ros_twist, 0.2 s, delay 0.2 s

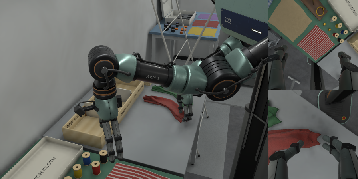R 144 -270 35, 0 -6 -100, 10 99 -6, 48, tips 0 -33 145, 12 32 147, -12 32 146. L 613 97 313, 0 0 -100, 0 -100 0, 126, tips 0 75 145, 12 -74 147, -12 -74 147. Base. Camera 733 662 800, -29 -82 -50, -94 34 -1

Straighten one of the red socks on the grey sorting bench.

right_twist: {linear: {x: 0.001, y: -0.002, z: -0.028}, angular: {x: -0.03, y: 0.01, z: 0.00}}
right_gripper: {position: 0.048}
right_thumb: {thumb_x: 0.000, thumb_y: 0.000, thumb_z: 0.000}
right_index: {index_x: 0.000, index_y: 0.000, index_z: 0.000}
right_middle: {middle_x: 0.000, middle_y: 0.000, middle_z: 0.000}
left_twist: {linear: {x: 0.000, y: 0.000, z: 0.000}, angular: {x: 0.00, y: 0.00, z: 0.00}}
left_gripper: {position: 0.126}
left_thumb: {thumb_x: 0.000, thumb_y: 0.000, thumb_z: 0.000}
left_index: {index_x: 0.000, index_y: 0.000, index_z: 0.000}
left_middle: {middle_x: 0.000, middle_y: 0.000, middle_z: 0.000}
cmd_vel: {linear: {x: 0.000, y: 0.000}, angular: {z: 0.00}}
